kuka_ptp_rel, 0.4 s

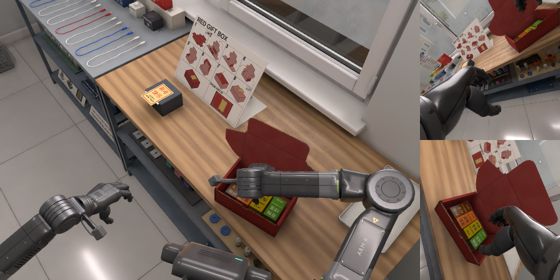R joints 123 39 -110 122 71 -91 91, 457 -182 172, -5 -20 -98, 97 -25 0, 65, tips 15 7 125, 21 87 126, 4 87 125, -12 88 121, -27 89 109. L joints 73 80 -58 130 83 -54 14, 418 235 170, 14 -11 -98, -78 60 -18, 65, tips 15 -7 124, 21 -86 126, 4 -86 125, -13 -87 122, -28 -90 109. Torso joints 231. Base. Camera -96 -8 1115, 62 -3 -78, -6 -100 -1

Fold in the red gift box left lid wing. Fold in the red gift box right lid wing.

R: PTP_REL {A1 -0.02, A2 0.03, A3 -0.02, A4 -0.03, A5 -0.02, A6 0.04, A7 -0.05}
R: GRIP(65.2)
L: PTP_REL {A1 0.01, A2 -0.08, A3 -0.01, A4 -0.03, A5 -0.04, A6 -0.05, A7 0.03}
L: GRIP(64.8)
SET_base({forward 1.2, left 34.1, turn_left -7.46})
